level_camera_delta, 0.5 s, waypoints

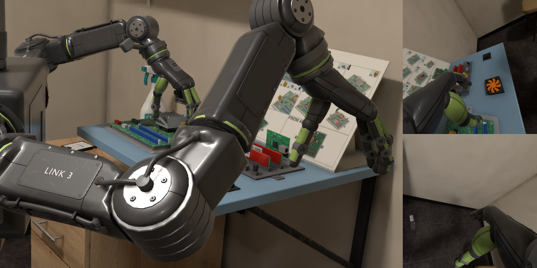R 207 259 789, 0 100 0, 99 0 13, 96, tips 15 -12 123, 21 106 124, 4 106 125, -13 107 122, -28 104 102. L -40 370 1381, 0 100 0, -91 0 41, 75, tips 15 -1 124, 24 -92 125, 6 -92 125, -10 -40 66, -21 -39 60. Base. Camera 1253, 2 28 96, 100 -7 0

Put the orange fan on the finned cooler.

R500500500500500500500 L515553430500538500501t500500500i500500500m500500500r500500499l500500500 B500500500
